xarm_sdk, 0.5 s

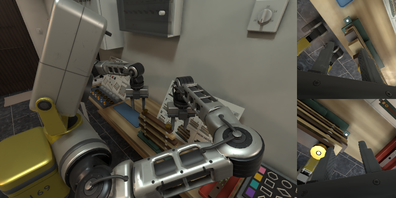R 437 -126 977, 1 1 -100, 77 -64 0, 43. L 393 116 977, -1 -1 -100, 71 -70 0, 44. Base. Camera 22 -416 1425, 55 66 -52, 76 -65 -1
right.set_servo_cartesian([436.5, -125.9, 977.5, 179.7, -0.8, 50.2])
right.set_gripper_position(333)
left.set_servo_cartesian([392.7, 115.9, 976.6, 179.9, 0.5, 45.4])
left.set_gripper_position(343)
base.move(0.0, 0.0, 0.0)

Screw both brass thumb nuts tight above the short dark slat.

right.set_servo_cartesian([404.3, -98.2, 977.5, 180.3, -0.2, 50.8])
right.set_gripper_position(342)
left.set_servo_cartesian([409.2, 74.8, 976.6, 179.8, 0.3, 45.5])
base.move(0.0, 0.1, 0.0)
